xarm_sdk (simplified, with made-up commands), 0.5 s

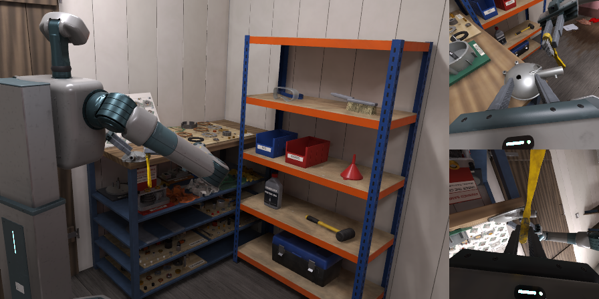R 548 46 927, -24 96 -13, -88 -15 45, 21. L 555 188 905, 47 -60 -65, -79 -62 0, 58. Base. Camera -823 -1152 1470, 84 47 -28, 50 -86 4
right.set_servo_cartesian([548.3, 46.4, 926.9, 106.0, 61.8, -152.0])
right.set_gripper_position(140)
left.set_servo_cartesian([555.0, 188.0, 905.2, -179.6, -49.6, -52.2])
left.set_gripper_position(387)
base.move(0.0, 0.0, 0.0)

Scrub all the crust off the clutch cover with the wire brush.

right.set_servo_cartesian([566.0, 54.2, 955.3, 141.5, 48.0, -127.2])
right.set_gripper_position(2)
left.set_servo_cartesian([555.3, 187.9, 892.9, -180.6, -48.2, -51.0])
left.set_gripper_position(382)
base.move(-0.1, 0.0, 0.0)
